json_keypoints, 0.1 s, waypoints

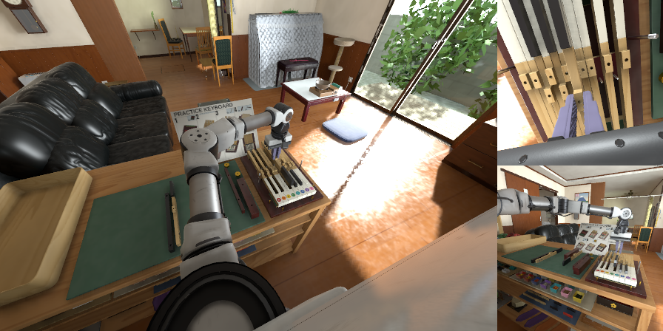R 742 -363 118, 0 0 -100, 0 100 0, 11. Base. Camera 245 -30 660, 65 -25 -72, -37 -93 0
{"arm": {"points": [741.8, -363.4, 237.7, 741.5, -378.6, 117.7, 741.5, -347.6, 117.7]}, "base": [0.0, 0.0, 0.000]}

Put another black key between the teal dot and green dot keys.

{"arm": {"points": [742.2, -364.0, 231.0, 742.3, -374.1, 111.1, 742.5, -354.1, 111.0]}, "base": [0.4, -0.2, 0.000]}
